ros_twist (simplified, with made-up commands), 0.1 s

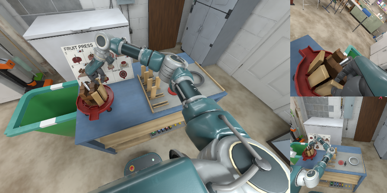R 575 103 180, 0 1 -100, -17 99 1, 3, tips 15 33 124, 17 58 126, 6 45 63, -10 43 55, -22 42 50. Base. Head -18 55. Camera 123 -25 591, 54 -18 -82, -32 -95 0

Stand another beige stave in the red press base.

twist: {linear: {x: -0.005, y: -0.032, z: 0.112}, angular: {x: 0.00, y: 0.00, z: 0.00}}
gripper: {position: 0.002}
thumb: {thumb_x: -0.006, thumb_y: 0.019, thumb_z: -0.009}
index: {index_x: -0.006, index_y: -0.015, index_z: 0.000}
middle: {middle_x: 0.000, middle_y: 0.000, middle_z: 0.000}
ring: {ring_x: 0.000, ring_y: 0.000, ring_z: 0.000}
little: {little_x: 0.000, little_y: 0.000, little_z: 0.000}
cmd_vel: {linear: {x: 0.000, y: 0.000}, angular: {z: 0.00}}
head: {pan: 0.00, tilt: 0.00}
